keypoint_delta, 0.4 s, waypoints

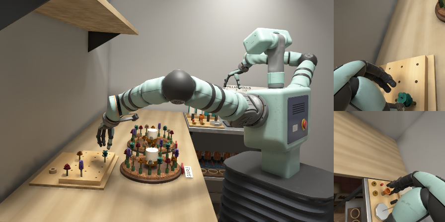R 405 144 1624, 0 100 0, -72 0 70, 81, tips 13 -10 103, 18 89 104, 3 90 105. L -216 353 1006, 0 100 0, 71 0 -71, 28, tips 13 -19 104, 20 -60 105, 5 -60 105. Base. Camera 454, 1 20 98, 100 -7 0

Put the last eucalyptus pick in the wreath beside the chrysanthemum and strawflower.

R500500500500500500500500500 L501532501502500497496500504t500500500i500500500m500500500 B500500500
